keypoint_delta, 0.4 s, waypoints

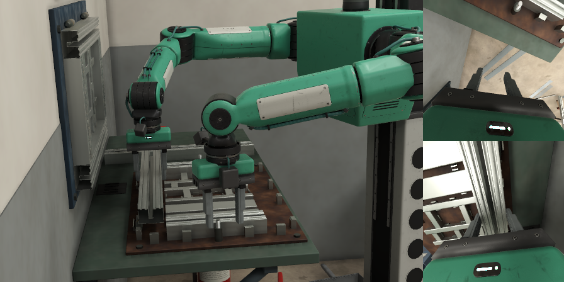R -174 485 1508, 0 100 0, -100 0 -9, 56. L 9 452 1113, 0 100 0, 96 0 29, 50. Base. Camera 563, -1 26 97, 100 4 0

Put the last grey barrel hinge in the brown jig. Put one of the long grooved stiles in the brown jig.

R499505501492501498512501500 L500500500 B500500500
